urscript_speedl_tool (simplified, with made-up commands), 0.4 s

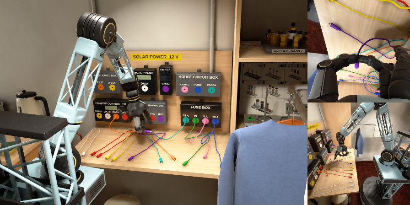R -96 717 1474, 18 98 -4, 14 1 99, 0, tips 0 -14 159, 30 106 171, 0 6 161, -30 106 171. Base. Camera 836, -2 35 94, 100 5 0

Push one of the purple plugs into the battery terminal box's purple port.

speedl(in_tool([-0.044, 0.035, 0.008, -0.20, -0.04, -1.13]), a=5)
rq_move(255)
set_thumb([0.000, 0.005, -0.003])
set_index([0.000, -0.008, 0.003])
set_middle([0.000, -0.005, -0.005])
set_ring([0.000, -0.008, 0.003])
set_base([0.000, 0.000, 0.000])
